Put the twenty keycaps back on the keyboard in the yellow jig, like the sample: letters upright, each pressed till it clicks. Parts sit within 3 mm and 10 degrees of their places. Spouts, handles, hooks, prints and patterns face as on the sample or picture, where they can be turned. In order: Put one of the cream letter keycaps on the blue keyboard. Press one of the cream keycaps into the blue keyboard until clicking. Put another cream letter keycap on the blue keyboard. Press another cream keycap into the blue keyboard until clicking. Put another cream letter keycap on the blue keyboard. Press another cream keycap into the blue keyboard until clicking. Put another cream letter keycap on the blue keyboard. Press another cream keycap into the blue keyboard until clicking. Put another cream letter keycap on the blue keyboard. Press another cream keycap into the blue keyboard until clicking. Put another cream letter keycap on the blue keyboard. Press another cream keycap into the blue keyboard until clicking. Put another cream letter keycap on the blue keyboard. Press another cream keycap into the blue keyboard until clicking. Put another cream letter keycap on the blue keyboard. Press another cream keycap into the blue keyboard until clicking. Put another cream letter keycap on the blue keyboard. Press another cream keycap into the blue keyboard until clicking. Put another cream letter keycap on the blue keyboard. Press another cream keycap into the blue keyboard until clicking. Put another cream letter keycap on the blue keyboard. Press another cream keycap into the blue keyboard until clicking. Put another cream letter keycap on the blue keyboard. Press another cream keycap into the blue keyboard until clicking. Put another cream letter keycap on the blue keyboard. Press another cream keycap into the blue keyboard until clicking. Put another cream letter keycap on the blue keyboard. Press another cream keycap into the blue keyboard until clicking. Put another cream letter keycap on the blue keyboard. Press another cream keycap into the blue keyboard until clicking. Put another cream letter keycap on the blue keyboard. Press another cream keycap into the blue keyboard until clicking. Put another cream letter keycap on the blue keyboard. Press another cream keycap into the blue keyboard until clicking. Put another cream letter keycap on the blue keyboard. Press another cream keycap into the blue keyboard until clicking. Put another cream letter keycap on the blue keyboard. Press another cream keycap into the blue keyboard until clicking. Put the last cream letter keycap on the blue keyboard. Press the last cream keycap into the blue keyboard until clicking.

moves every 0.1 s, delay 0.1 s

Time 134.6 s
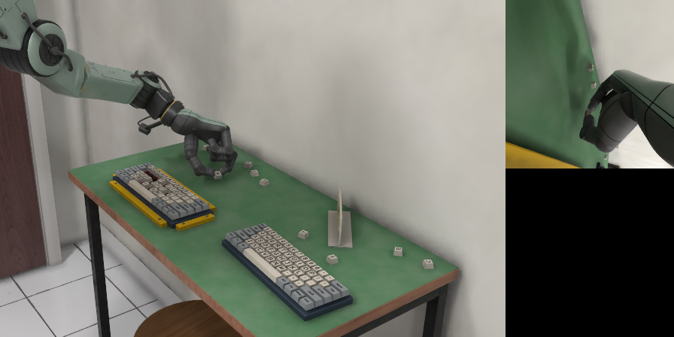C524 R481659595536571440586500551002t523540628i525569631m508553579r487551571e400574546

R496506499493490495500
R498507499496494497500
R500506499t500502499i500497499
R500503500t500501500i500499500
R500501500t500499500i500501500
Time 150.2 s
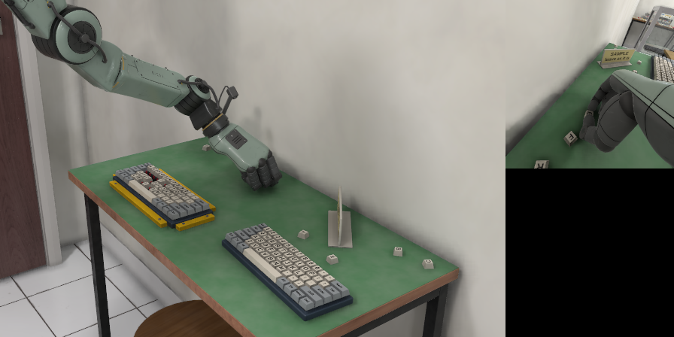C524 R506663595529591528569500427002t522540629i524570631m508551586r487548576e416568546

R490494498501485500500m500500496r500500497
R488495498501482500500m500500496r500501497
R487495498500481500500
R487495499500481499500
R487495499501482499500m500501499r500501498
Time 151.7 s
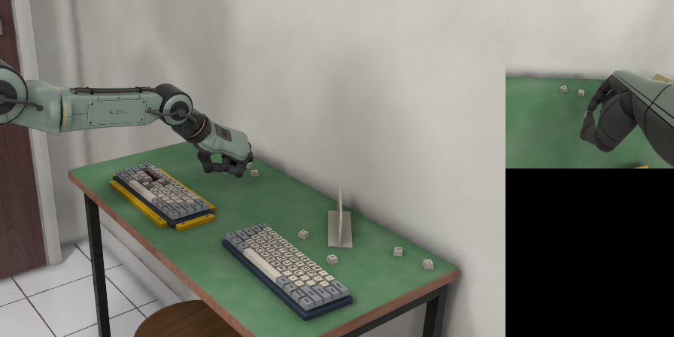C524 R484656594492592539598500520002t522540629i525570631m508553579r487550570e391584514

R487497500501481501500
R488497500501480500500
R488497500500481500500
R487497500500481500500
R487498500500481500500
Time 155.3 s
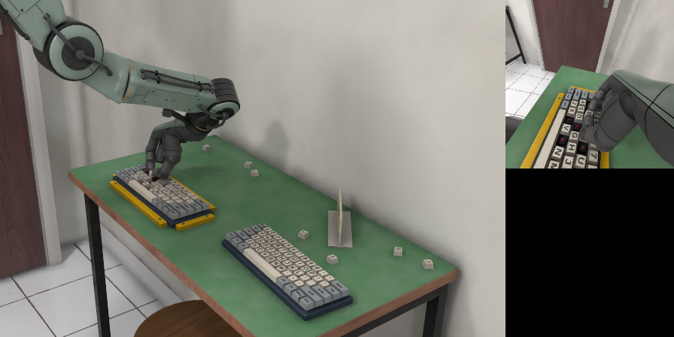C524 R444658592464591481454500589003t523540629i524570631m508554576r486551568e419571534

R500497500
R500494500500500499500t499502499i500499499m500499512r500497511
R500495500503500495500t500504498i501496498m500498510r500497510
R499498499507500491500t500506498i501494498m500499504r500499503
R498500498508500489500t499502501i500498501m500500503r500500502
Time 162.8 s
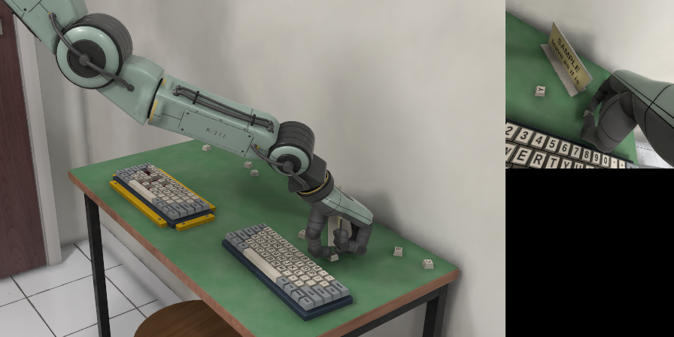C524 R538661512493600497592508538001t523541628i525569630m508552584r487548574e438565501

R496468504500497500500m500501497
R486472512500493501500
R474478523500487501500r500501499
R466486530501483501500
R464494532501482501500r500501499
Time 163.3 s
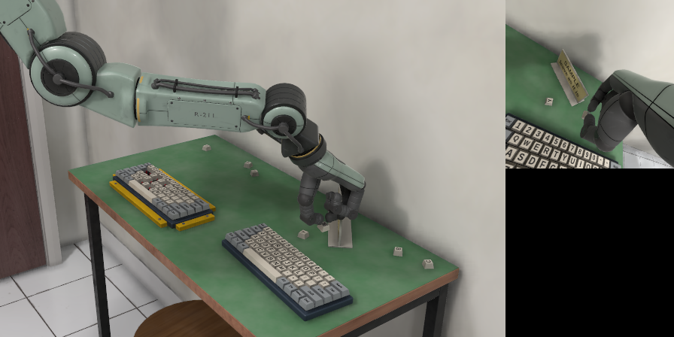C524 R531646517493600496588508548000t522543628i525567629m508553579r487550571e426573503

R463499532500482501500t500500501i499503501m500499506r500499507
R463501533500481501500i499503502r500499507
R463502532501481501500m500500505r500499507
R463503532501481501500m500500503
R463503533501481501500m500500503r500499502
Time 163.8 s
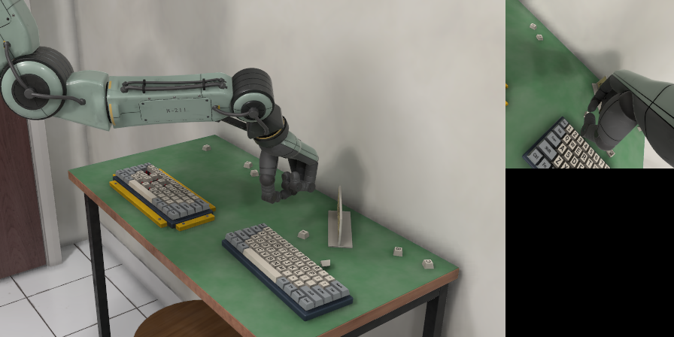C524 R512644534495600493567508574000t522544628i524569631m508552585r487549578e413579506

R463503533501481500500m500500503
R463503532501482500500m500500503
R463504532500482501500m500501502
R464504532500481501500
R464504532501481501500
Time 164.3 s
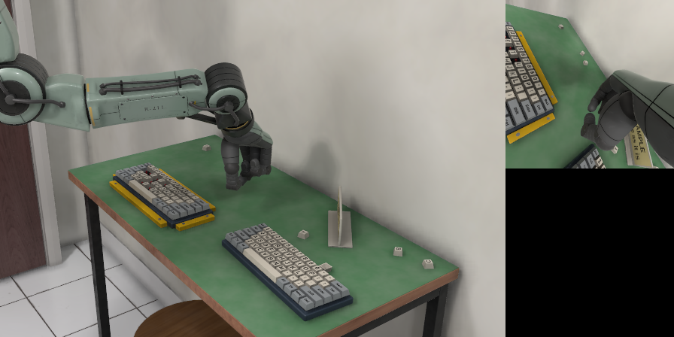C524 R492646552498600492537508592000t522544628i524569631m508552589r487548580e403582509

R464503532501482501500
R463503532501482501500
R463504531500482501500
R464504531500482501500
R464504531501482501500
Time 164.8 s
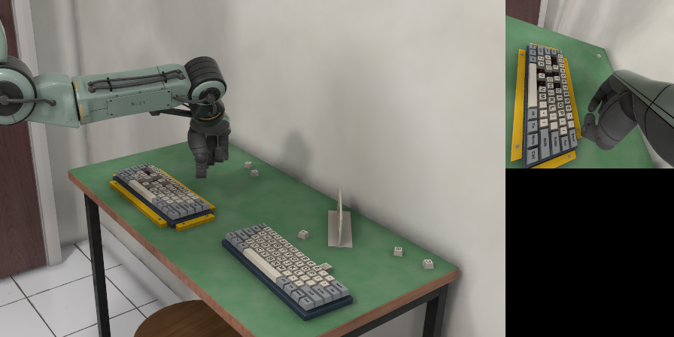C524 R472648570500600491503509600000t522544628i524569631m508553590r487548580e397584512

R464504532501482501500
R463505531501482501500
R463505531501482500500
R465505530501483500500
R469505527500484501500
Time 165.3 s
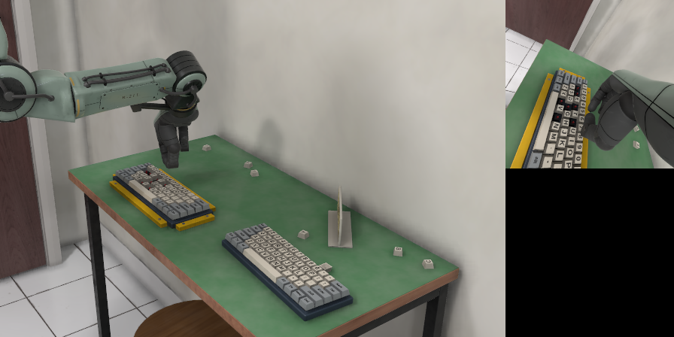C524 R452650587503600492469509595000t522544628i524569631m508553590r487548580e394584516

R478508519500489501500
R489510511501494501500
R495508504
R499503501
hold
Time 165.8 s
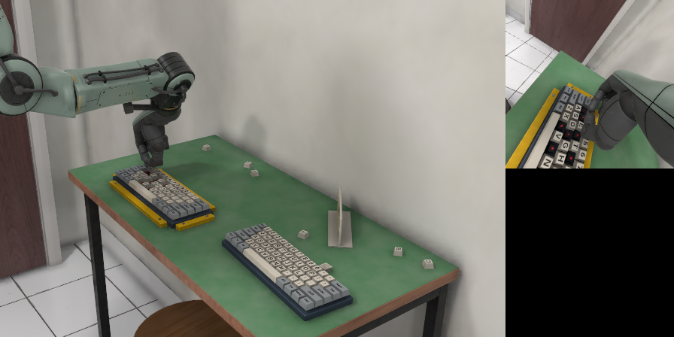C524 R442654596504600493452508588000t522544628i524569631m508553590r487548580e395583521

hold
R505497495500505500500t500497500i500503499
R511494489500510499500t500493500i499506499
R516495484501514499500t500492500i499508500
R519496481501517500500
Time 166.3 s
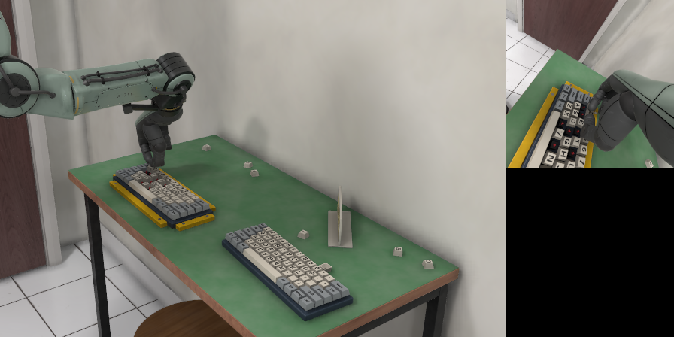C524 R445653594503600493459508591002t522541628i524572630m508553590r487548580e394583519

R520497480500518500500
R520497481500518499500
R520498481500518499500
R519498480500519499500
R519499480500519499500
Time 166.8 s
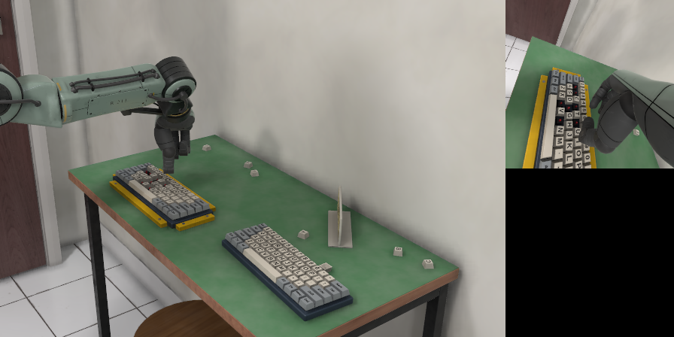C524 R455651583501600493492507599011t522536628i523578631m508553590r487548580e389585512

R519499480500518498500
R520499480500518498500
R520499480500518499500
R520499481500518499500
R520499481500518499500
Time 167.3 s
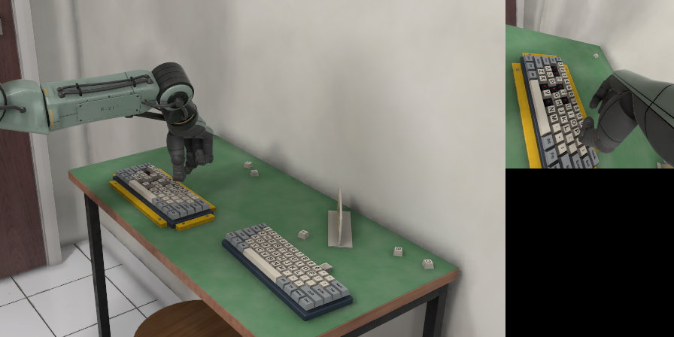C524 R466651572500600494527506596011t522536628i523578631m508553590r487548580e385586508

R519499480500518499500
R519499480499519499500
R520499480499519498500
R520499481499518498500
R520500481500518499500
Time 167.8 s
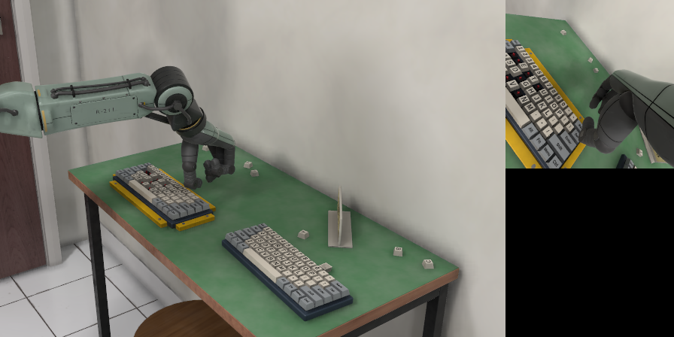C524 R477650561500600494559505581011t522536628i523578631m508553590r487548580e383586506

R520499481500518499500
R520499480499518499500
R520499480499519498500
R519500481499519498500
R519500481499518499500
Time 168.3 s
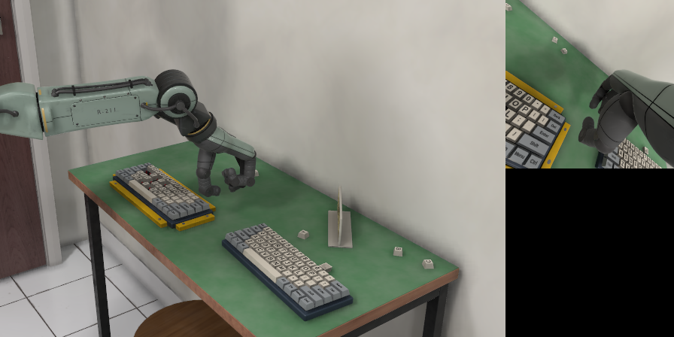C524 R487650550499600494583504555011t522536628i523578631m508553590r487548580e384586506

R520500480499518499500
R520500480499518499500
R520500481498518499500
R519500481498518499500
R519500481499519499500
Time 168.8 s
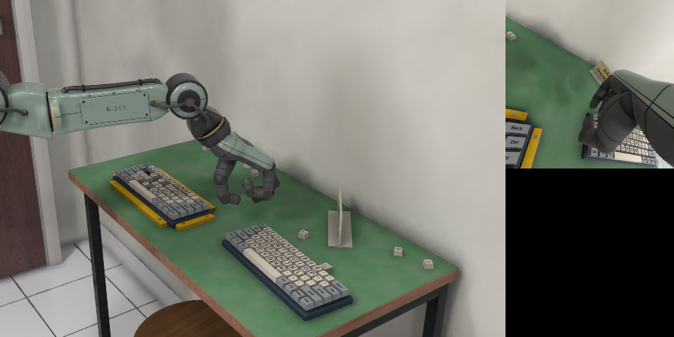C524 R498650539498600494597503523011t522536628i523578631m508553590r487548580e388585507

R520500481499519499500
R520500480498518499500
R520500480498518499500
R519501480499518500500
R520500481499518500500
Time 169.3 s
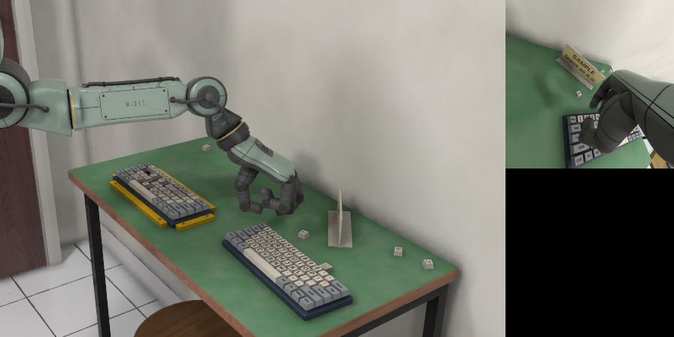C524 R509650528497600493599502488011t522536628i523578631m508553590r487548580e397584509

R520500481499519500500
R520501481498519499500
R519501480498518499500
R519501480499518500500
R520501480499518500500
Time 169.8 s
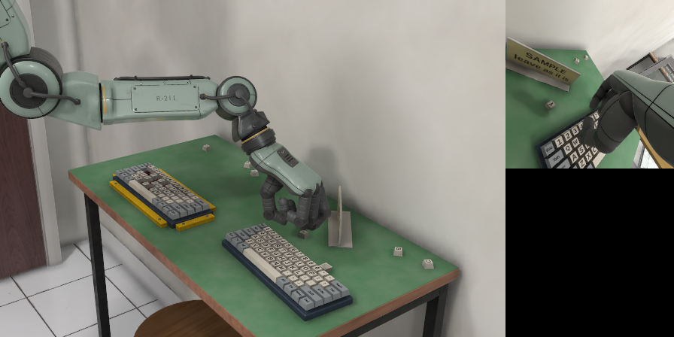C524 R520650517495600493589501454011t522536628i523578631m508553590r487548580e410580512

R520501481498518500500
R516503484498516500500
R513503488499512500500
R507502493499506500500
hold
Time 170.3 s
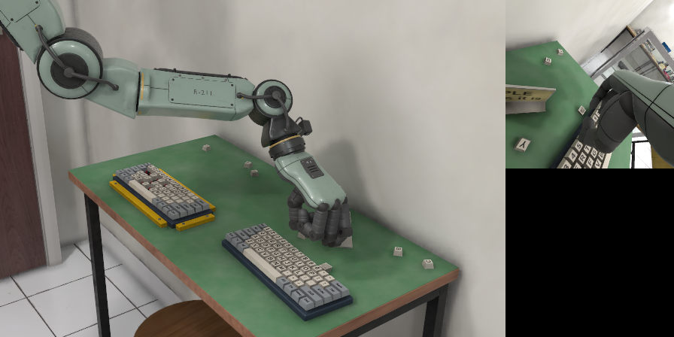C524 R529652507493600493571501429011t522536628i523578631m508553590r487548580e427572514

hold
hold
hold
hold
hold
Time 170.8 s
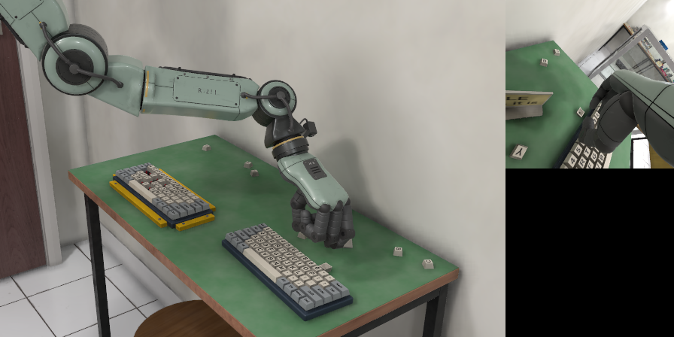C524 R529652507493599493570500428011t522536628i523578631m508553590r487548580e428571514

Re498506499
R500499500e497510499
Re497513499
Re497513499
Re497515499
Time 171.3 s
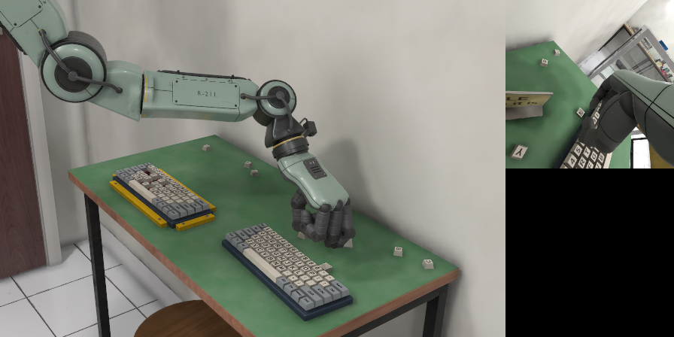C524 R529652507493599493570500428011t522536628i523578631m508553590r487548580e427575514

Re497517499
Re497519499
Re498520499
Re498520499
Re499520500
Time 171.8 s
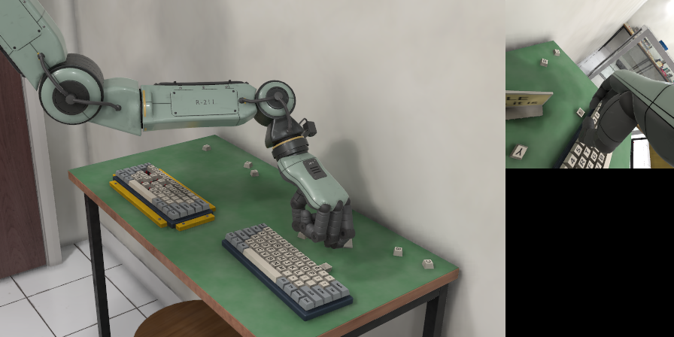C524 R529652507493599493570500428011t522536628i523578631m508553590r487548580e425584513

Re500520500
Re500520500
Re501520500
Re501520500
Re502520500
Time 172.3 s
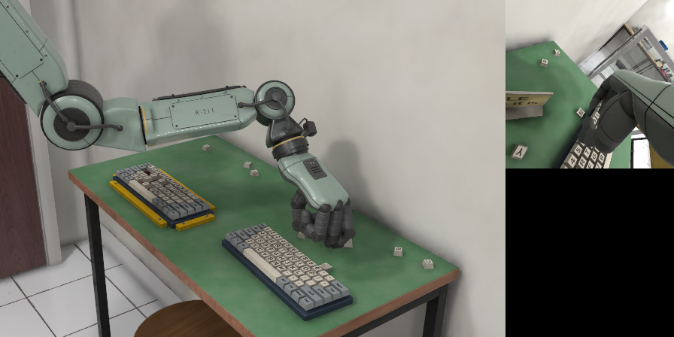C524 R529652507493599493570500428011t522536628i523578631m508553590r487548580e425596513

Re502519500
Re503518500
Re503518500
Re504518501
Re504518501
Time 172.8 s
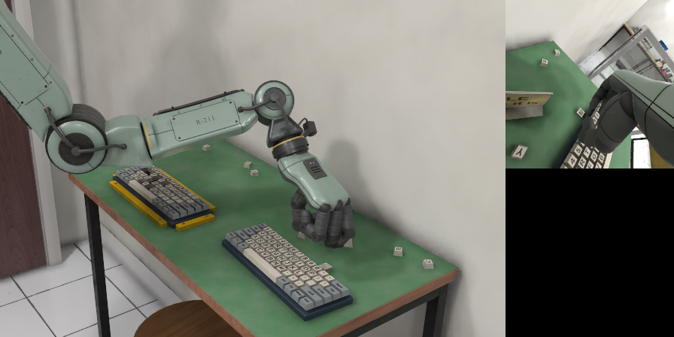C524 R529652507493599493570500428011t522536628i523578631m508553590r487548580e425606513

Re504518501
Re505518501
Re505516501
R500501500e504512501
Re503509500
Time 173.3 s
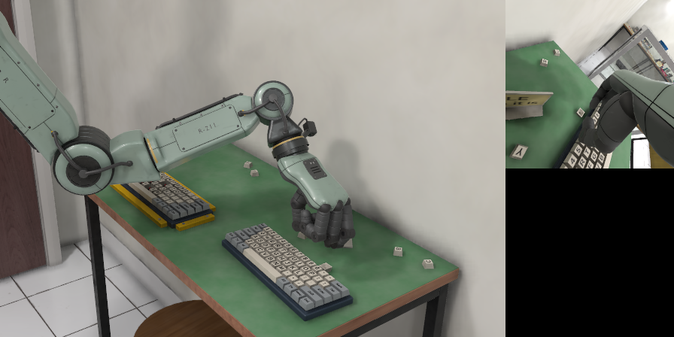C524 R529652507493599493570500428011t522536628i523578631m508553590r487548580e427616514

hold
Re502505500
hold
hold
hold
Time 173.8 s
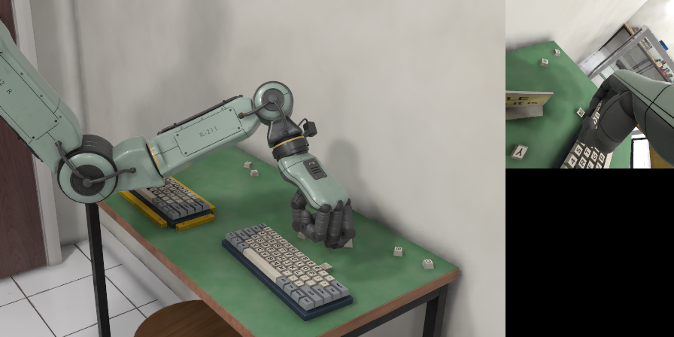C524 R529652507493599493570500428011t522536628i523578631m508553590r487548580e428620514

R500501500
hold
hold
R501499500498501502500
R503498499495503505500
R504500499492504509500
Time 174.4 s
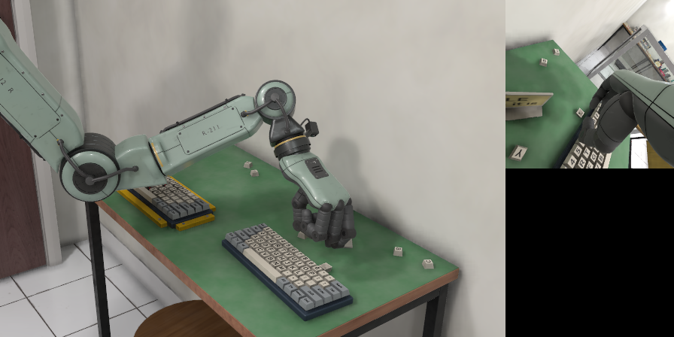C524 R530651507490599491569500427011t522536628i523578631m508553590r487548580e429619514

R505503499491505511500
R506506499490505511500
R506507499490505511500
R505507499491505511500
R505507498493505510500
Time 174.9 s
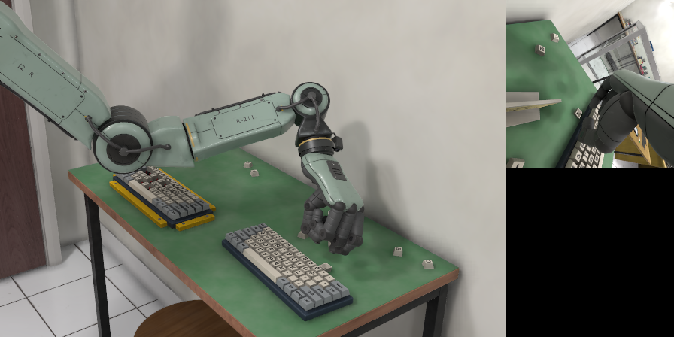C524 R531654505469592476561500421011t522536628i523578631m508553590r487548580e443608520

R504508498494504508500
R504510499494503507500
R502509500496502505500
R500504500498501503500
hold
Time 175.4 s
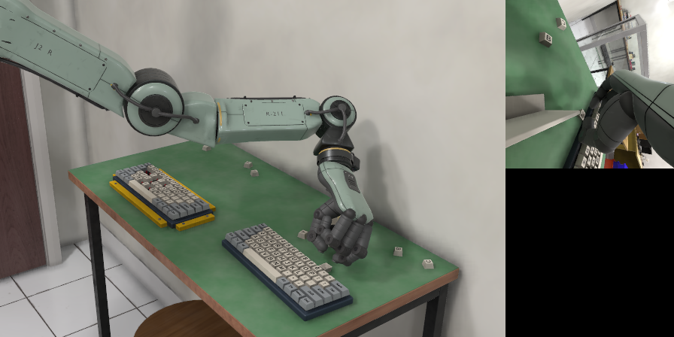C524 R533658504455584470556500417011t522536628i523578631m508553590r487548580e456592524

hold
hold
R501508498
R501514497
R499512497
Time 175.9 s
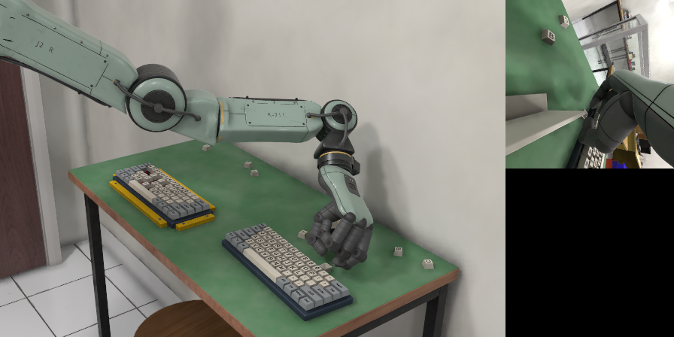C524 R533660504454584469556500417011t522536628i523578631m508553590r487548580e457590524

R499507498
R499503499
hold
hold
Rt500501500i500498500
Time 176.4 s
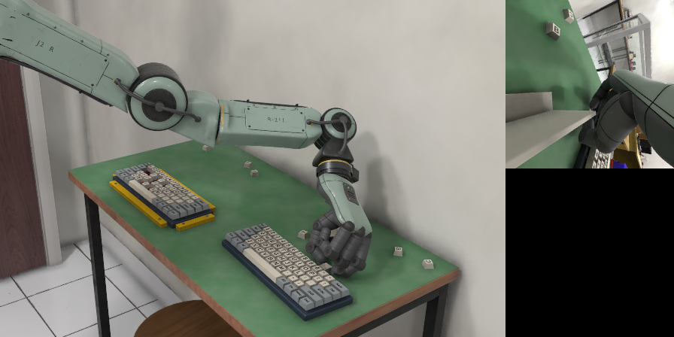C524 R532663503455584469556500417011t522536628i523578631m508553590r487548580e458590524

Rt500505500i501495500
hold
Rt500503500i501495500
Ri500495500
Rt500496500i500499500
Rt500499499i500499498m500500499r500500499
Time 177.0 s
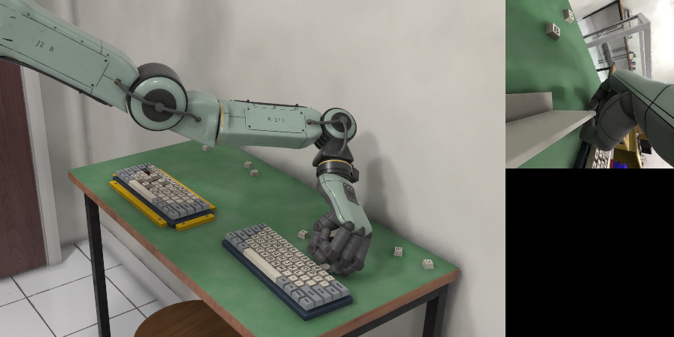C524 R532663503455584469556500417003t522540629i524572631m508553590r487548580e458590524

Rt500501498i500498498m500499496r500500496
Rt500503499i500496499
Ri500498500m500500496r500500496
Ri500498500m500500496r500500497
Rt501503500m500500496r500501497
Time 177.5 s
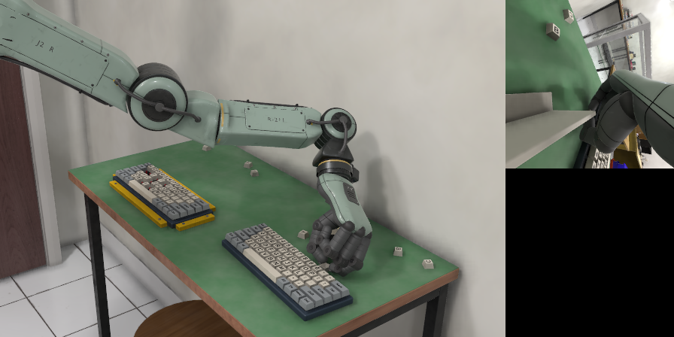C524 R532663503455584469556500417003t522539628i524570630m508552586r487548575e458590524

Ri501497499m500500496
R500500501500499499500m500501497r500501498
R498496504501499498500t501503499r500501498
R496493507503498497500i500496499
R494491510504497495500t500504499m500500499r500501499
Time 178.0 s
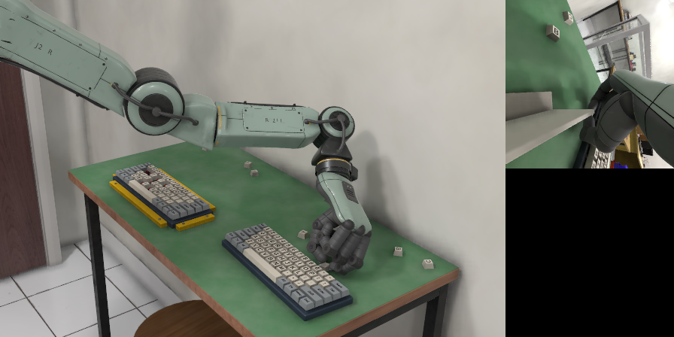C524 R532662504456585470557500418003t522539629i525569630m508553580r487550572e455593524

R492493514505496493500
R492495516505496493500
R491495517506496492500t500504498
R490496521508494491500
R488497524510493490500
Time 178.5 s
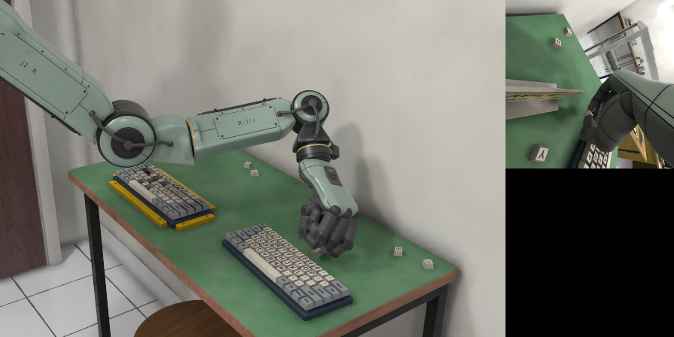C524 R529658512470592475563500422002t522540629i524569631m508553579r487551571e442608523

R487497525511493489500
R486498526511493488500
R486499527512493488500
R487500527513493489500
R487501527513492490500
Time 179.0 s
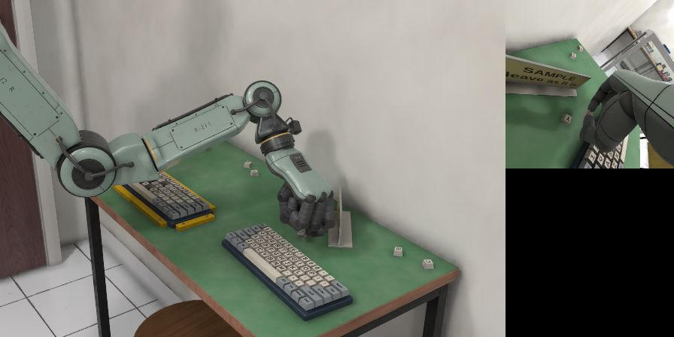C524 R523657527493599492573499432002t522540629i524569631m508553579r487551571e423621521

R487502527513492490500
R487502526514493490500
R487503526515493490500
R487504526515492491500
R487504526515492491500
